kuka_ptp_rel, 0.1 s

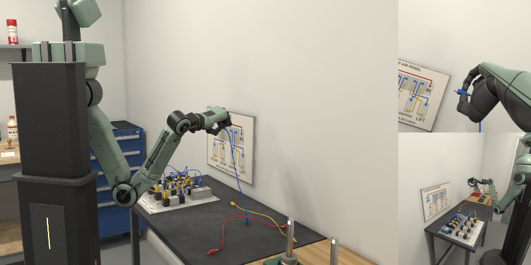R joints 84 17 133 51 -76 -5, 340 -480 369, 71 -27 -64, 40 -59 70, 1, tips 24 41 129, 28 67 131, 8 54 76, -13 52 67. Torso joints 668. Base. Camera -1187 -768 651, 95 24 -19, 25 -97 0

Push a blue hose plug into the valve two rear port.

PTP_REL {A1 0.19, A2 0.87, A3 0.27, A4 0.86, A5 0.47, A6 -0.13}
GRIP(0.2)
